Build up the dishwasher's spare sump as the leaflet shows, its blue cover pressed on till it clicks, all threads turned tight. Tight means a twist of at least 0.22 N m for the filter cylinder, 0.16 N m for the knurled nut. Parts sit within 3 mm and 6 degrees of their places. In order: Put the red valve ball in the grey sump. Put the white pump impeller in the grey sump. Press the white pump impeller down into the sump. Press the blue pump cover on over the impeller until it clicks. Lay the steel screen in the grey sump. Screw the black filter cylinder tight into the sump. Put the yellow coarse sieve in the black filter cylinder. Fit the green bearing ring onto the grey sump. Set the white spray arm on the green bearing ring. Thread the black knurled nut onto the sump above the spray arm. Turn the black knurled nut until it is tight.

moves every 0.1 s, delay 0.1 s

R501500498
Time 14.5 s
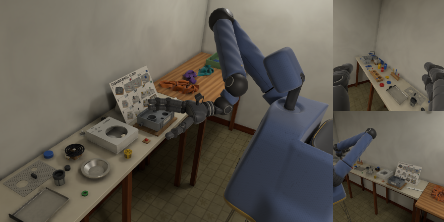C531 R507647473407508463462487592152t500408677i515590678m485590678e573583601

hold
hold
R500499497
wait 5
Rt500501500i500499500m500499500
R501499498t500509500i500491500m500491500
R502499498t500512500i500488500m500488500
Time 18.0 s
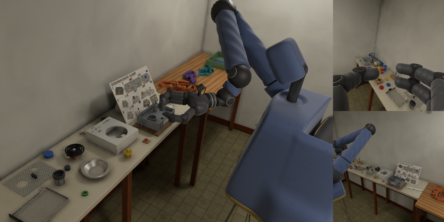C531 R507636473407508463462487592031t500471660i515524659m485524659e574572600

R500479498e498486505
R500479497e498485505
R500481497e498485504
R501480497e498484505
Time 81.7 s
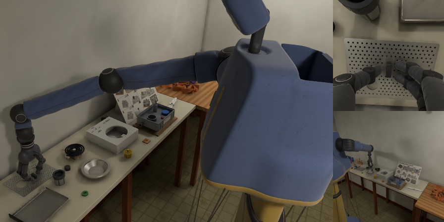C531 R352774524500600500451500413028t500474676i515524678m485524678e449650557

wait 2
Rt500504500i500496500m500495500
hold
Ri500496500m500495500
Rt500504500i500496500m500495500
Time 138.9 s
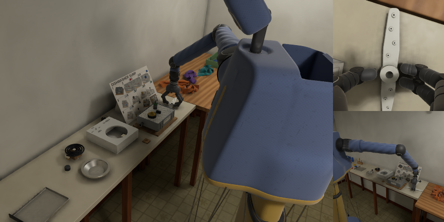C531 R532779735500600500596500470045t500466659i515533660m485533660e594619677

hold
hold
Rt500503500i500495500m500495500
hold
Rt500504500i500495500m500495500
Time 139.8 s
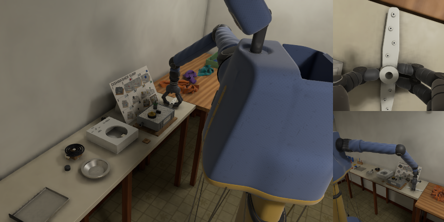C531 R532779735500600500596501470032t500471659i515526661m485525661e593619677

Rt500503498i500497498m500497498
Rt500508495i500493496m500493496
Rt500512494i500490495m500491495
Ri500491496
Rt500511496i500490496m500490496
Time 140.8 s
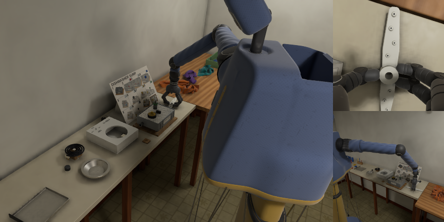C531 R532779735500600500596501470029t500473657i515524660m485524659e593619677

R499466494504501501500
R496459489508502502500
R495450484514503505500e545483494
R494445478519504507500e553483490
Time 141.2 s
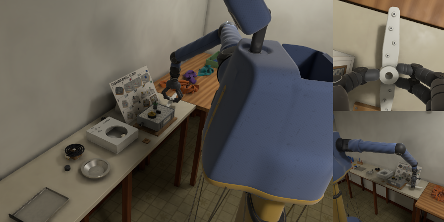C531 R531767734498600507595504469029t500473657i515524660m485524659e605613676

R495445471522504508500e552482487
R495449464522503509500e545485487
R498461455517503508500e534489489
R501473447510504506500e522492492
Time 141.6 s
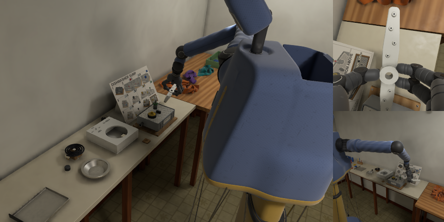C531 R528746725490594534592521468029t500473657i515524660m485524659e629605670

R498486443498504502500e507498497
R490496444486503498500e487504505
R473500452477503494500e464513513
R458500463474504492500e444519518
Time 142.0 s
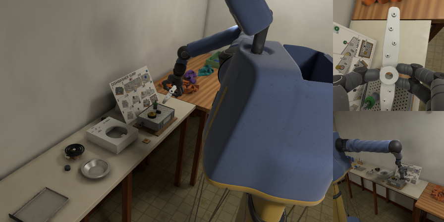C531 R526736699487592538589528464029t500473657i515524660m485524659e633603668

R450500473477504491500e434520518
R453501481482503492500
R463503486488503494500
R475504489493502496500
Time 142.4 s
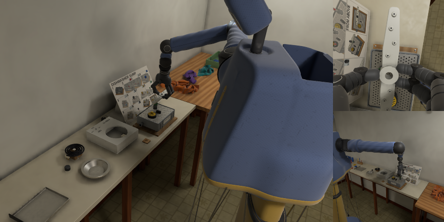C531 R508737687498600508589505454029t500473657i515524660m485524659e610610675

R488502493497501498500
hold
hold
R501504499499500500500
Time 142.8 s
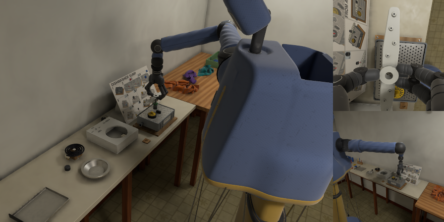C531 R501738685502600501588499452029t500473657i515524660m485524659e600613676

R499509499
R499511499
R500511498500500501500
R501510498
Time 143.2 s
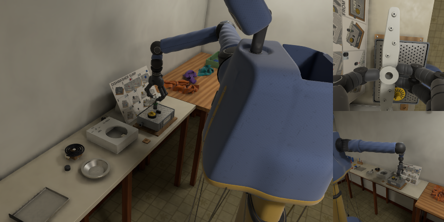C531 R500742685503600500588498452029t500473657i515524660m485524659e598614677

R502510498
R501511498
R500512498
hold
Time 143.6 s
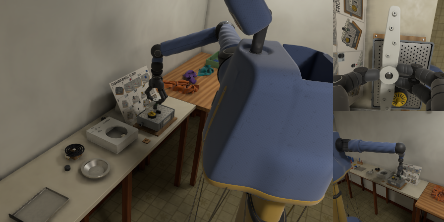C531 R501747685502600500588498452028t500473657i515524660m485524659e597614677

R500499498
hold
hold
Rt500505498i500494498m500495498
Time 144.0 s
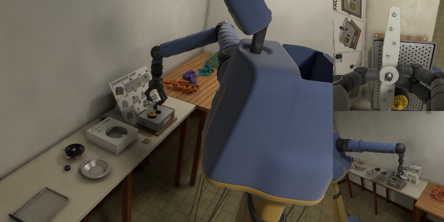C531 R500749685502600500588499452028t500473657i515524660m485524659e596615677

Rt500501500i500499500m500499500
Rt500498500i500501500m500501500
Rt500497500i500503500m500503500
Rt500496500i500504500m500504500
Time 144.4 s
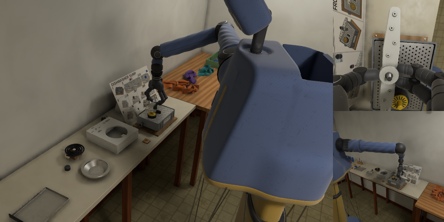C531 R500749685502600500588499452031t500471657i515526660m485525660e596615677

Rt500494501i500507500m500507500
Rt500496501i500506500
Ri500504500
hold
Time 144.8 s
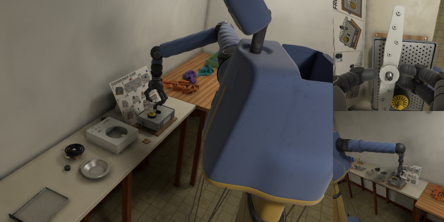C531 R500749685502600500588499452043t500466658i515532660m485531660e596615677

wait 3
Rt500503500i500495500m500495500
hold
Rt500503500i500495500
Rt500505500i500495500m500495500
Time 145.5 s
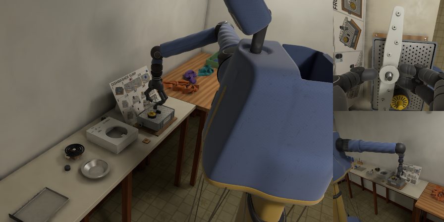C531 R500749685502600500588499452039t500468658i515530660m485529660e596615677

Ri500495500m500496500
Rt500504500i500495500m500496500
Rt500498500i500501500m500496500
Rm500499500
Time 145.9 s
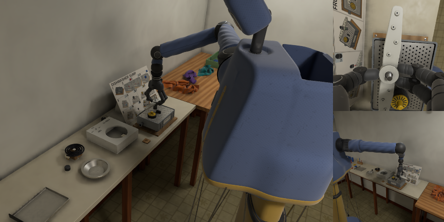C531 R500749685502600500588499452031t500471659i515526660m485524660e596615677

R501499499t500501499i500498499
Rt500505498i500495498m500498498
Rt500507498i500493498m500496498
hold
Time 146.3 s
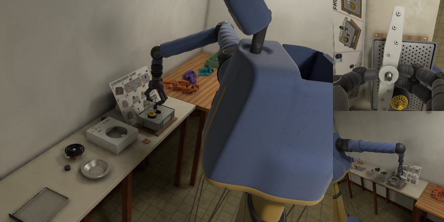C531 R500749685502600500588499452032t500471658i515526660m485524660e596615677

Ri500494498m500495499
Rt500505498
Ri500494498
hold
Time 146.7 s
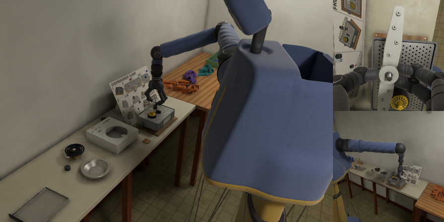C531 R500749685502600500588499452029t500472658i515525660m485523659e596615677

hold
Rt500503499i500497499m500498499
Rt500499500i500499500m500499500
Rt500498500i500501500m500502500
Rt500497500i500503500m500503500
Rt500496500i500504500m500504500
Rt500494500i500507500m500508500
Rt500497500i500505500
hold
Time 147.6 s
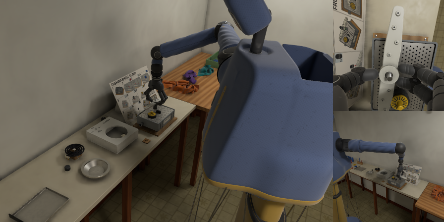C531 R500749685502600500588499452038t500468658i515529660m485527660e596615677

hold
hold
Rt500502500i500495500m500495500
Rt500504500
Rt500507500i500495500
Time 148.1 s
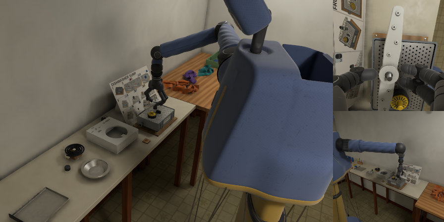C531 R500749685502600500588499452043t500466658i515532660m485531660e596615677

Ri500495500m500495500
Ri500495500m500495500
Rt500497500i500499500
Rt500497500m500499500
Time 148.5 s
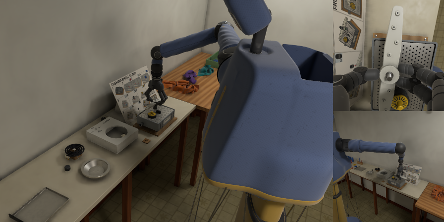C531 R500749685502600500588499452032t500472658i515527660m485526660e596615677

Rt500501499i500498499
Rt500505498i500496498m500498498
Rt500506498i500494498m500496498
hold
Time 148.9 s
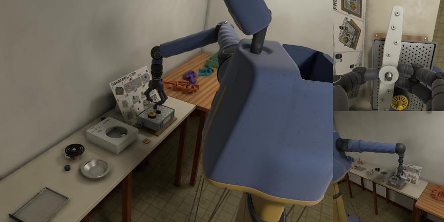C531 R500749685502600500588499452031t500471658i515526660m485524660e596615677

Rt500505499i500494498m500495499
hold
Rt500506498
hold
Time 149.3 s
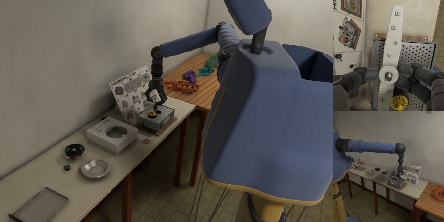C531 R500749685502600500588499452029t500472658i515525660m485523659e596615677

hold
Rt500503499i500497499m500498499
Rt500499500i500499500m500499500
Rt500498500i500501500m500501500
Rt500497500i500503500m500503500
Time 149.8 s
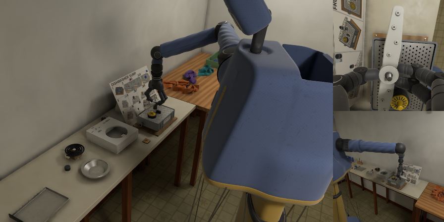C531 R500749685502600500588499452029t500472658i515525660m485523660e596615677

Rt500496500i500504500m500504500
Rt500494500i500506500m500508500
Rt500497500
hold
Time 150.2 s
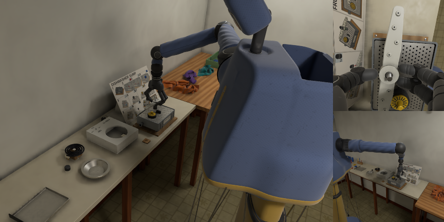C531 R500749685502600500588499452041t500466658i515530660m485529660e596615677

hold
Rm500501500
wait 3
R501487499t500501501i500499500m500499500
R500474498
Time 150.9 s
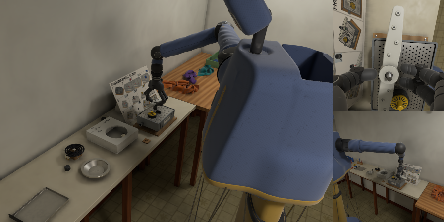C531 R500749685502600500588499452044t500466658i515532660m485532660e596615677

R497464495
R491463490501502501500t500501500
R476478478507510506500
R460496467512517511500
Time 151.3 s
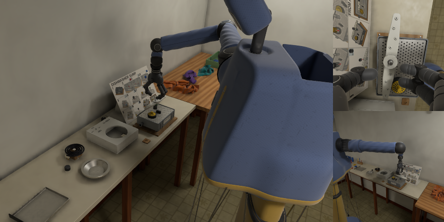C531 R498736683501600501587500451042t500467659i515532660m485531660e600613676

R452505460515520517500
R452506459515520523500
R454506458513520527500
R456506459510519528500
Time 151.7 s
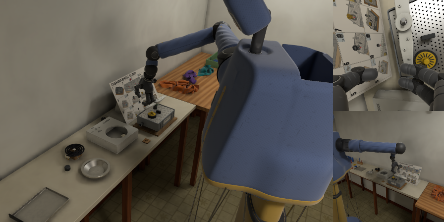C531 R476737667477594527563535430041t500468659i515531660m485531660e592615677

R456506458503517526500
R456506457496516523500e467513497
R457506455491516518500
R458505453487515515500
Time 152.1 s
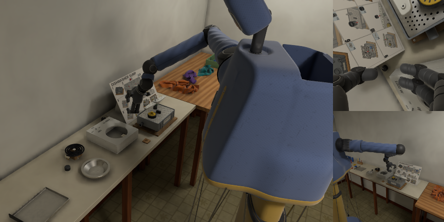C531 R458740652458582538531553421041t500468659i515531660m485531660e578621677

R462506449485515512500
R466505449484514511500
R468505446484514511500
R471505446484515510500e461515490
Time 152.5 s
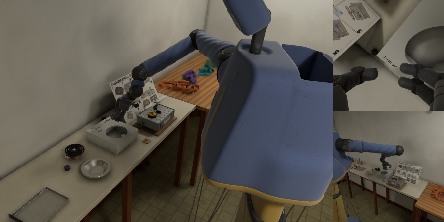C531 R438743629450580531498535406041t500468659i515531660m485531660e559629674

R472505445483515509500e461515488
R472505444482514508500e464517486
R473505444483514508500e466519486
R473504444482515508500e466520483
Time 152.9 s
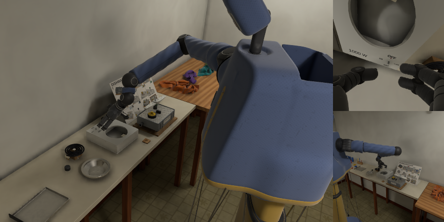C531 R425746605445580523473509404041t500468659i515531660m485531660e541636669

R474505444482515507500e466521481
R474505445482514505500e467522479
R473505445481515499500e458519473
R472504444481516492500e448516466
